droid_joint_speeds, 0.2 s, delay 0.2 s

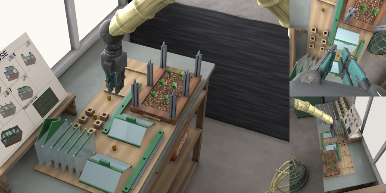R joints 138 -9 -16 97 24 -46 94, 783 -284 236, -1 0 -100, -89 46 1, 16. Torso joints 635. Camera 701 896 1188, -2 -76 -65, -100 3 -1

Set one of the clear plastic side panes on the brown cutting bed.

[-0.18, -0.09, 0.22, -0.39, -0.16, -0.11, 0.44, 0.85, 0.005]
